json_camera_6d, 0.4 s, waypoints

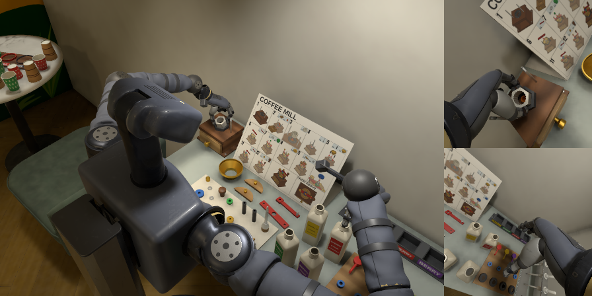R 353 160 976, 1 72 70, 70 -50 51, 96, tips 15 -12 123, 21 106 124, 4 106 125, -13 107 122, -28 104 102. L -3 -116 1594, 2 73 68, -97 19 -17, 41, tips 15 -17 125, 23 -73 126, 6 -73 125, -10 -41 63, -22 -40 57. Base. Camera 1939, -1 -72 -70
{"right": {"position": [0.353, 0.160, 0.976], "rotation": [-0.713, -0.482, 0.509, 0.701, -0.503, 0.506], "gripper": 0.096, "thumb": [0.015, -0.012, 0.123], "index": [0.021, 0.106, 0.124], "middle": [0.004, 0.106, 0.125], "ring": [-0.013, 0.107, 0.122], "little": [-0.028, 0.104, 0.102]}, "left": {"position": [-0.003, -0.116, 1.594], "rotation": [0.253, 0.655, -0.712, -0.967, 0.188, -0.172], "gripper": 0.041, "thumb": [0.015, -0.017, 0.125], "index": [0.023, -0.073, 0.126], "middle": [0.006, -0.073, 0.125], "ring": [-0.010, -0.041, 0.063], "little": [-0.022, -0.040, 0.057]}, "base": [0.000, 0.000, 0.000]}

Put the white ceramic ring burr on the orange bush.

{"right": {"position": [0.353, 0.160, 0.977], "rotation": [-0.713, -0.483, 0.509, 0.701, -0.502, 0.506], "gripper": 0.096, "thumb": [0.015, -0.012, 0.123], "index": [0.021, 0.106, 0.124], "middle": [0.004, 0.106, 0.125], "ring": [-0.013, 0.107, 0.122], "little": [-0.028, 0.104, 0.102]}, "left": {"position": [-0.002, -0.116, 1.595], "rotation": [0.256, 0.656, -0.710, -0.966, 0.195, -0.168], "gripper": 0.051, "thumb": [0.015, -0.012, 0.125], "index": [0.023, -0.077, 0.126], "middle": [0.006, -0.077, 0.125], "ring": [-0.010, -0.041, 0.064], "little": [-0.021, -0.040, 0.059]}, "base": [0.000, 0.000, -0.001]}
